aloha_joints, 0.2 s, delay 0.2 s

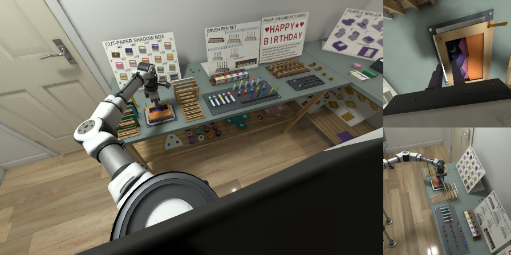R joints -35 78 86 74 -78 -89 52, 853 -26 41, 1 -2 -100, -100 2 -1, 22. Torso joints 669. Base. Camera 238 -24 643, 54 -19 -82, -33 -94 0
[-0.619, 1.364, 1.509, 1.300, -1.362, -1.555, 0.912, 0.20, 0.669, 0.000, 0.000, 0.000]

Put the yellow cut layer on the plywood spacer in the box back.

[-0.625, 1.396, 1.476, 1.312, -1.384, -1.596, 0.912, 0.20, 0.669, 0.000, 0.000, 0.000]
